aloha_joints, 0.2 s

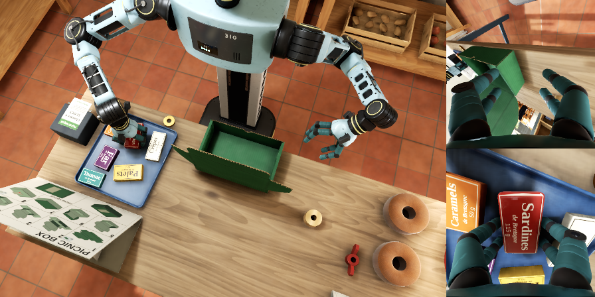R joints 44 61 -58 117 67 -90 -58, 407 -249 880, 0 0 -100, -29 96 0, 55, tips 18 -35 131, 19 36 131, -19 36 131, -19 -36 131. L joints -45 24 64 131 98 -100 -108, 247 376 970, 35 -57 -74, 25 82 -51, 67, tips 19 42 131, 19 -42 131, -19 -42 131, -19 42 131. Torso joints 721. Base. Camera 692 250 1960, -31 -15 -94, -35 94 -3
[-0.780, 0.424, 1.112, 2.287, 1.707, -1.754, -1.878, 0.60, 0.019, 0.042, 0.131, 0.019, -0.042, 0.131, -0.019, -0.042, 0.131, -0.019, 0.042, 0.131, 0.765, 1.066, -1.011, 2.037, 1.173, -1.573, -1.007, 0.49, 0.018, -0.035, 0.131, 0.019, 0.036, 0.131, -0.019, 0.036, 0.131, -0.019, -0.036, 0.131, 0.721, 0.000, 0.000, 0.000]

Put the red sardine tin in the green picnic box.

[-0.780, 0.423, 1.112, 2.286, 1.707, -1.754, -1.879, 0.61, 0.019, 0.042, 0.131, 0.019, -0.042, 0.131, -0.019, -0.043, 0.131, -0.019, 0.041, 0.131, 0.766, 1.066, -1.009, 2.039, 1.175, -1.575, -1.006, 0.34, 0.018, -0.024, 0.129, 0.019, 0.019, 0.128, -0.019, 0.020, 0.128, -0.019, -0.020, 0.128, 0.721, 0.000, 0.000, 0.000]
